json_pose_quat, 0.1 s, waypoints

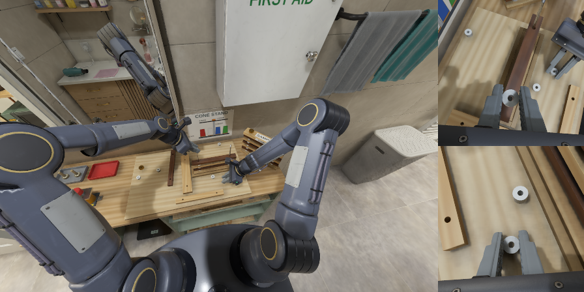R 408 -119 29, 15 55 -82, 97 -26 1, 18. L 497 1 212, 15 -55 -82, -96 -26 0, 19. Base. Camera 49 -16 743, 63 -13 -76, -20 -98 0
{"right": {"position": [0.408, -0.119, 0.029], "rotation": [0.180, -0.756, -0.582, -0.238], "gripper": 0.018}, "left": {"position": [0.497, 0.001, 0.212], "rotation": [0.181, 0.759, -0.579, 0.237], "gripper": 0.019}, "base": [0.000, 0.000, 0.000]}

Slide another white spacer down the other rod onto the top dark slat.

{"right": {"position": [0.408, -0.119, 0.044], "rotation": [0.182, -0.757, -0.581, -0.237], "gripper": 0.010}, "left": {"position": [0.497, 0.001, 0.192], "rotation": [0.184, 0.758, -0.578, 0.240], "gripper": 0.011}, "base": [0.000, -0.001, 0.000]}
